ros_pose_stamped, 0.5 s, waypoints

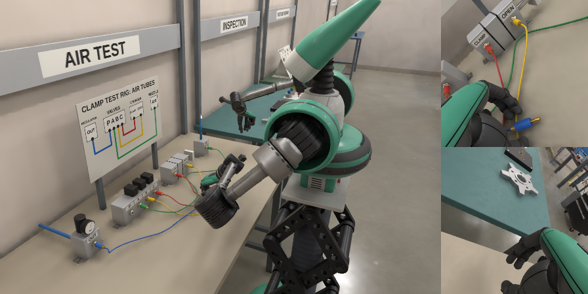R 441 -501 121, 1 -1 -100, -26 -97 1, 24, tips 15 27 124, 24 67 126, 7 66 125, -10 41 66, -22 39 59. L 382 -13 15, 0 -2 -100, -99 14 0, 32, tips 15 -23 124, 24 -70 125, 6 -70 125, -10 -41 66, -21 -39 59. Base. Camera -124 1016 798, 38 -82 -44, -90 -43 1
right_pose: {position: {x: 0.4415, y: -0.5008, z: 0.1212}, orientation: {x: 0.991, y: -0.130, z: 0.003, w: 0.003}}
right_gripper: {position: 0.0241}
right_thumb: {thumb_x: 0.0151, thumb_y: 0.0273, thumb_z: 0.1241}
right_index: {index_x: 0.0236, index_y: 0.0665, index_z: 0.1256}
right_middle: {middle_x: 0.0065, middle_y: 0.0662, middle_z: 0.1251}
right_ring: {ring_x: -0.0100, ring_y: 0.0405, ring_z: 0.0660}
right_little: {little_x: -0.0217, little_y: 0.0389, little_z: 0.0594}
left_pose: {position: {x: 0.3820, y: -0.0127, z: 0.0146}, orientation: {x: 0.655, y: -0.756, z: 0.005, w: 0.006}}
left_gripper: {position: 0.0317}
left_thumb: {thumb_x: 0.0147, thumb_y: -0.0235, thumb_z: 0.1242}
left_index: {index_x: 0.0240, index_y: -0.0700, index_z: 0.1253}
left_middle: {middle_x: 0.0065, middle_y: -0.0703, middle_z: 0.1252}
left_ring: {ring_x: -0.0100, ring_y: -0.0407, ring_z: 0.0655}
left_little: {little_x: -0.0210, little_y: -0.0392, little_z: 0.0592}
base: {forward: 0.0000, left: 0.0000, turn_left: 0.000}

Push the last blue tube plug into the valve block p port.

right_pose: {position: {x: 0.4416, y: -0.5008, z: 0.1211}, orientation: {x: 0.991, y: -0.130, z: 0.003, w: 0.003}}
right_gripper: {position: 0.0244}
right_thumb: {thumb_x: 0.0151, thumb_y: 0.0274, thumb_z: 0.1241}
right_index: {index_x: 0.0236, index_y: 0.0664, index_z: 0.1256}
right_middle: {middle_x: 0.0066, middle_y: 0.0661, middle_z: 0.1251}
right_ring: {ring_x: -0.0100, ring_y: 0.0406, ring_z: 0.0661}
right_little: {little_x: -0.0210, little_y: 0.0387, little_z: 0.0591}
left_pose: {position: {x: 0.3816, y: -0.0126, z: 0.0135}, orientation: {x: 0.655, y: -0.756, z: 0.004, w: 0.007}}
left_gripper: {position: 0.0154}
left_thumb: {thumb_x: 0.0146, thumb_y: -0.0309, thumb_z: 0.1243}
left_index: {index_x: 0.0240, index_y: -0.0604, index_z: 0.1253}
left_middle: {middle_x: 0.0064, middle_y: -0.0609, middle_z: 0.1252}
left_ring: {ring_x: -0.0100, ring_y: -0.0406, ring_z: 0.0652}
left_little: {little_x: -0.0216, little_y: -0.0391, little_z: 0.0587}
base: {forward: -0.0001, left: 0.0000, turn_left: 0.000}
